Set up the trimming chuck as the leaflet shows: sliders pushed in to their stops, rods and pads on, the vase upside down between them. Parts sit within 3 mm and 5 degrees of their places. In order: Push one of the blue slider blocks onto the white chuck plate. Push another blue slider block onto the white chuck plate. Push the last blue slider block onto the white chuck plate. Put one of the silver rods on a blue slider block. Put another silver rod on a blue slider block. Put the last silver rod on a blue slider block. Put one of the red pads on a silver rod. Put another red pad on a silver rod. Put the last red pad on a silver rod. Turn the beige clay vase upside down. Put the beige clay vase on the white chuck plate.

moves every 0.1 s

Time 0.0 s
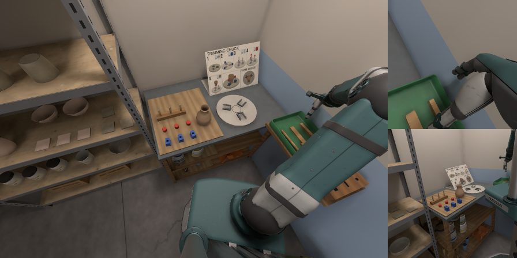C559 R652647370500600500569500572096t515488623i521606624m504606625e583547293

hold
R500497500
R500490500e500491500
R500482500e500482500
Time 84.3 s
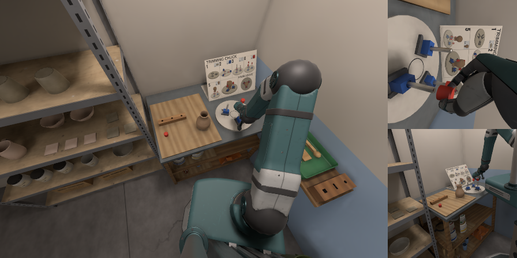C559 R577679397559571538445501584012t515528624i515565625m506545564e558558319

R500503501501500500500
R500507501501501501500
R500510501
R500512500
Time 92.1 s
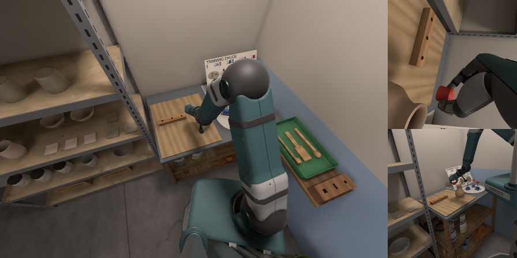C559 R503671392532570564411500545014t515525624i515563626m507545562e526552311

R555493525500512500500
R555496525500511499500
R555499524500511499500
R555502525501511500500
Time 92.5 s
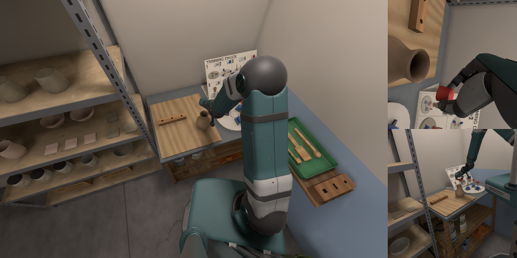C559 R525669402542570558419501559014t515525624i515563626m507545562e535553314

R555506525501511500500
R553511524500510500500
R551515522500510500500
R543518518500508500500
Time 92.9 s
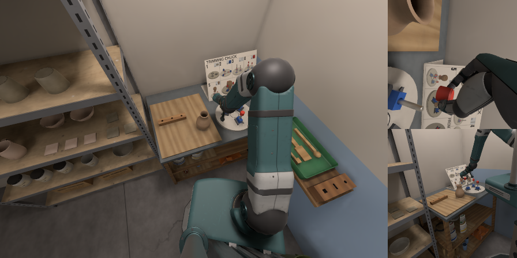C559 R547673411550570551429500570014t515525624i515563626m507545562e544559320

R531519513500505499500
R518515507500503499500
R508508503
hold
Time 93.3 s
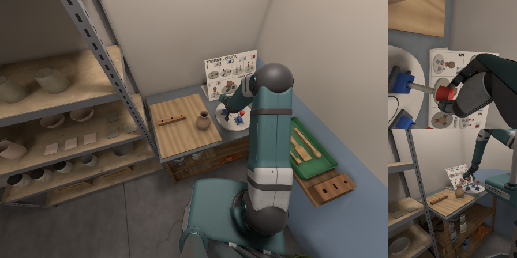C559 R555679415553570548432501574014t515525624i515563626m507545562e548564325

hold
hold
R500504500501500500500
R500507501
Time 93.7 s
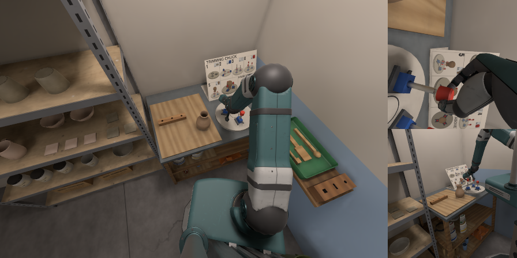C558 R555680415553569549433500574014t515525624i515563626m507545562e548565325

R500510501
R500511501500500501500
R500513500
R500514500
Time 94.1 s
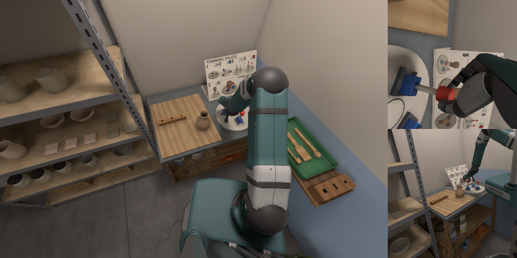C559 R556685416553569548433500574014t515525624i515563626m507545562e548568328

R500510500500500500500
hold
hold
Rt500506499i501493498
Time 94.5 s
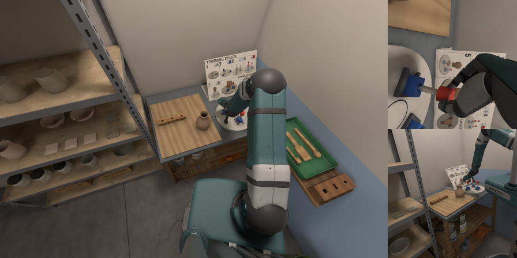C558 R556687416553569549433500574014t515525624i515563626m507545562e548570329

R500500500t500502500i500498500
R500499500t500499500i500501500
R499496499t500497500i500503500
R497491497500500501500t500495500i500505500
R494486493501501503500t500484500i500519499m500499505
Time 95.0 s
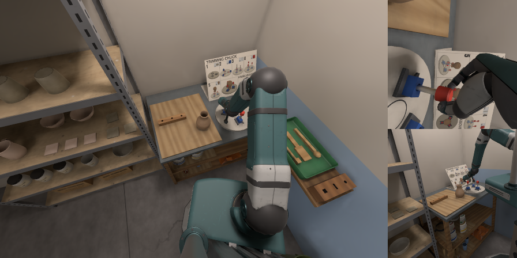C559 R555685415553570548433500574019t515522624i515567626m507545562e548568328

R493487489502504508500t500474500i500528499m500499506
R492492486503507512500t501472499i500533498m500500506
R492497486504509515500t501480499i501523498m500500506
R493499487505510516500t501489498m500500505
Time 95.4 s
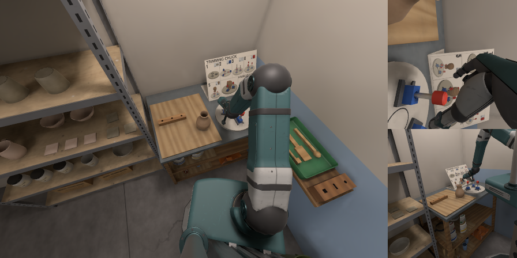C559 R551682410546575547441487579067t515492624i515603624m507544570e547564325

R494501488504510517500t500496499m499499504
R495502488504509517500
R495502489504509516500m500500501
R496502489504509516500
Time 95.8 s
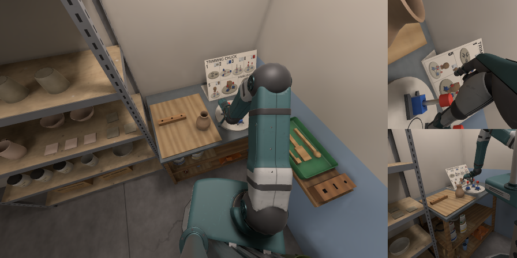C559 R549682405533582546457469585071t515488623i516606624m506543574e547564325

R496502490504509517500
R497503490504509517500
R497503491505508517500
R497503490505508517500
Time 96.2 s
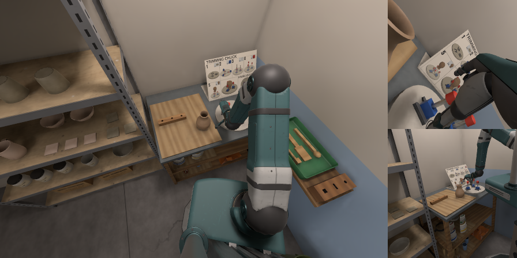C559 R547683401518586548478456587072t515488623i516606624m506544574e547565326

R496503491504508517500
R497503491504507517500
R497503491504507517500
R497504490504507518500
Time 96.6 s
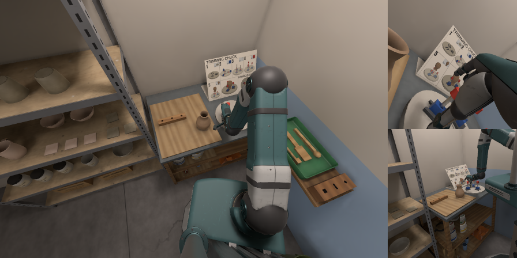C559 R545684397502585552499448585072t515488623i516606624m506544574e547568327

R497504490504507518500
R497504491505507518500
R497504492505506518500
R497505491504506518500
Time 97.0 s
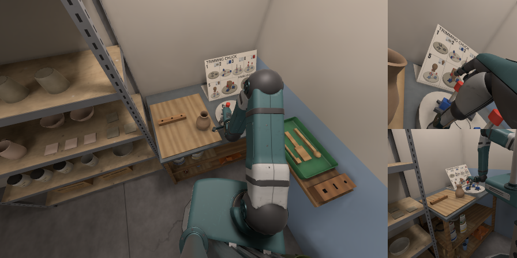C559 R543686393486580558521445581072t515488623i516606624m506544574e547572330

R497505491504506518500
R497505491505505518500
R497505491505505518500
R497505491504505518500
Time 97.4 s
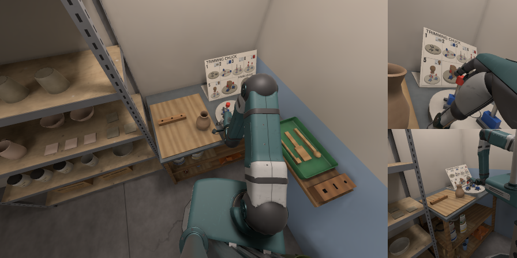C559 R541688390471571564542449575072t515488623i516606624m506544574e547578333

R496505491504504518500
R496506490504504519500
R496506490505504519500
R496506491505503519500
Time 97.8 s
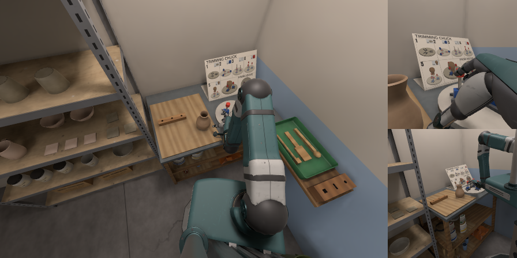C559 R539689386457557570558458570072t515488623i516606624m506544574e547585336

R496507491504503519500
R495507490504502519500
R495507490504502519500
R495507490504501519500
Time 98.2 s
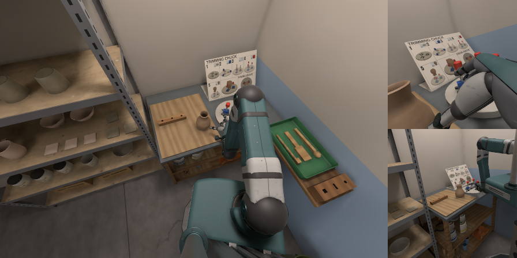C559 R536691382446539575570472565072t515488623i516606624m506544574e546594338

R494508490504501519500
R493509489504500519500
R492511490504500518500
R492511490503499517500
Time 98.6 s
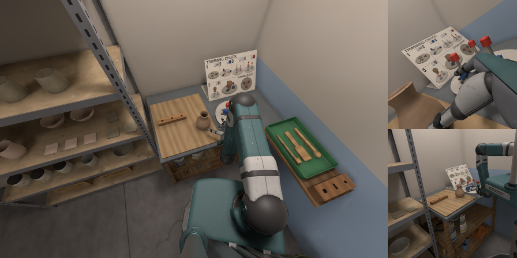C559 R533694378439520576576489564072t515488623i516606624m506544574e543604340

R493510494502499515500
R494509497502499511500
R496506499501499506500
hold
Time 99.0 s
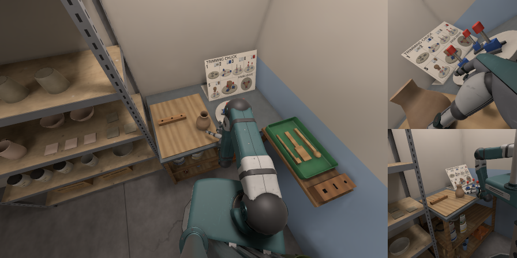C559 R531697376435507576576500565072t515488623i516606624m506544574e541611340

hold
hold
Rt500499499i500501499m500500501
R500500500t500493497i501508496m499504513
Rt500485492i503516492m498525534
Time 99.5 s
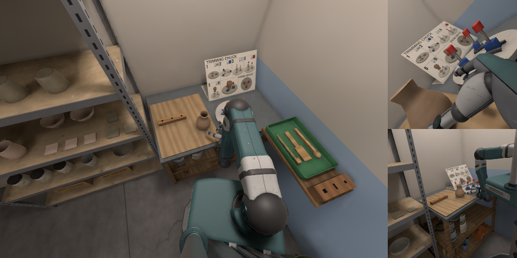C559 R530697376435507576576500565073t515486622i516605624m506544578e541611341

Rt500480487i504521487m497564537
Rt499483487i504519486m499578519
Rt500491492i503512490m500556501
Rt500496495i502506494m501525494
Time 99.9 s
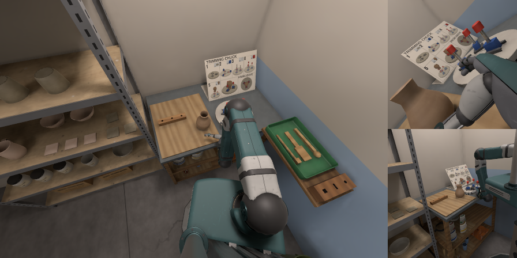C559 R530697376435507576576500565096t515465608i521628610m504620613e541611341

Rm500510495
hold
R496501504500499500500t500507507i500486511m500490509
R488504512500497500500t500512510i500487511m500489510
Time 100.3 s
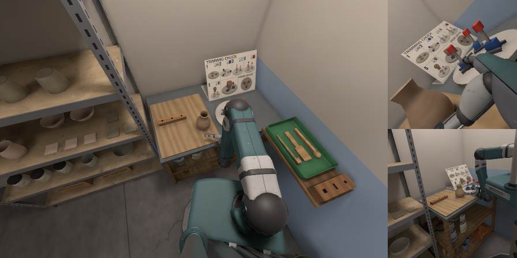C559 R530698377435507576576500565096t515465608i522627610m504627611e541611341

R482506519500496500500i500490507m500488509
R480507522500496500500t500509506i500495503
R480507521500496500500t500500501i500495502m500499500
R482506518500497500500t500494496i500498501m500499500
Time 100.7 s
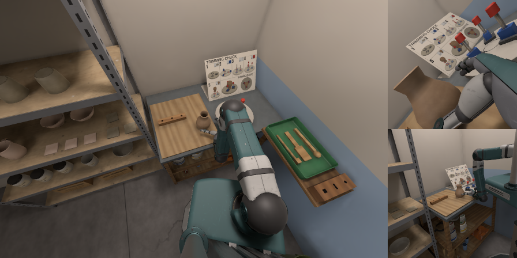C559 R522700385431507572572500569096t515477617i521615619m504616620e536612340

R484505515499497500500t500497498
R486505514499497500500t500501500
R489504511
R494502506t500504502
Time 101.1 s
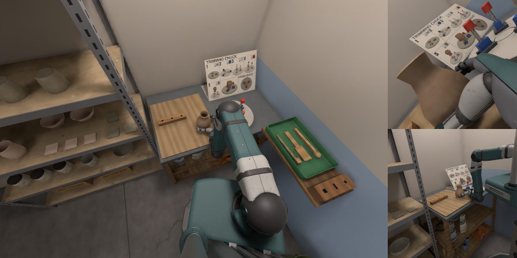C559 R516702391428507569569500572096t515475616i521614619m504615620e533614340

Ri500499501
Rt500505502i500496502m500498501
Rt500501501i500501500m500500501
Rt500504502i500495503m500496503
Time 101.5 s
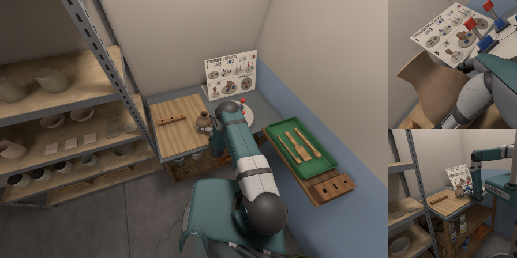C559 R515703391428507569569500572096t515480618i521613620m504614620e532614340

Rt500503502m500496503
Rt500503502i500493504m500495503
Rt500503502i500494503m500495503
Rt500504502i500495502m500495502
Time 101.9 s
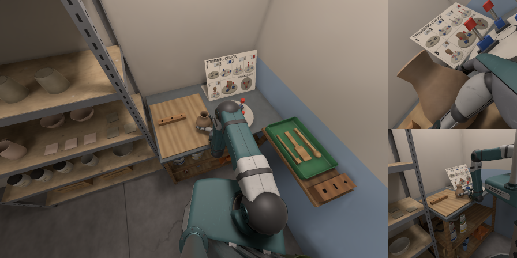C559 R515703391428507569569500572096t515483620i521607624m504609624e532613340

Rt500505502i500495501m500495501
Rt500504502i500495501m500495500
Ri500501499m500494500
Rt500499499m500494500
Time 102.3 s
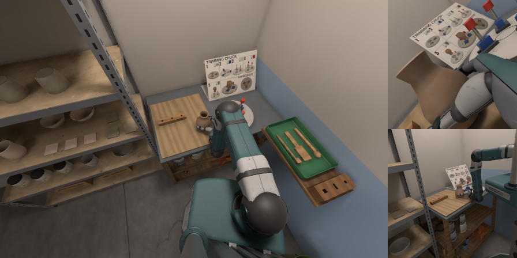C559 R515703391428507569569500572096t515484622i521601626m504602625e532613340

Rm500494500
Rm500494500
Rm500494500
Rt500499500m500494500
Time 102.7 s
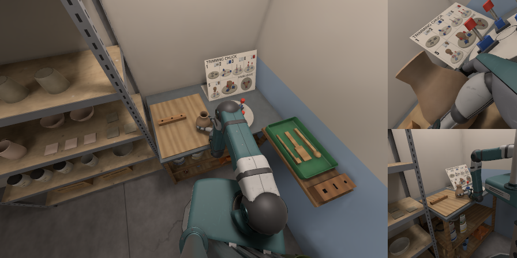C559 R515702391428507569569500572096t515484621i521600626m504595625e532613340

Rt500504501i500501500m500499500
Rt500516504i500494502m500496501
Rt500526505i499486503m500493500
R500496500t500526504i499485503m500489500
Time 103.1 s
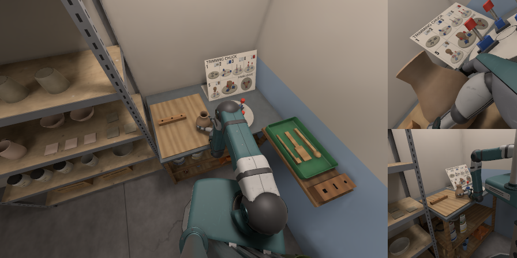C558 R515702391428507569569500572093t515488622i521598627m504595625e532613340

R500489500500500499500t500525503i499485502m500487499
R500486500501500495500i500485502
R500487500503500490500t502523503
R500490499504499485500m501485499
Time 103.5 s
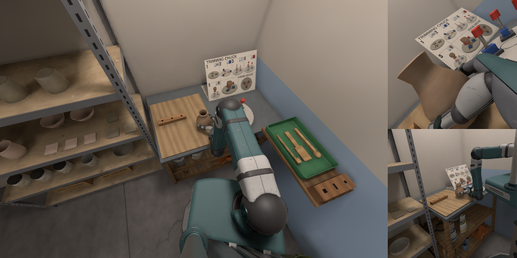C559 R515698391429513569568492573092t514490623i521597627m504597625e533609339

R500491499504499482500
R500491499504499480500
R500492499504499480500
R499493499504499480500
